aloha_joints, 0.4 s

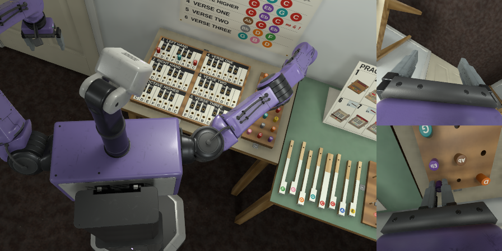R joints 105 56 13 40 -8 -73 5, 466 -690 41, 0 0 -100, 41 91 0, 15. L joints 151 25 16 97 -12 -74 40, 521 271 254, 0 0 -100, 0 100 0, 94. Torso joints 735. Base. Camera -269 -92 1290, 40 -11 -91, -8 -99 8
[2.642, 0.428, 0.280, 1.688, -0.209, -1.300, 0.704, 1.00, 1.826, 0.985, 0.219, 0.699, -0.136, -1.270, 0.082, 0.16, 0.735, 0.000, 0.000, 0.000]

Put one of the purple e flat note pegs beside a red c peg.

[2.644, 0.430, 0.279, 1.689, -0.210, -1.299, 0.703, 1.00, 2.006, 1.000, 0.135, 0.809, -0.201, -1.288, 0.141, 0.09, 0.735, 0.000, 0.000, 0.000]
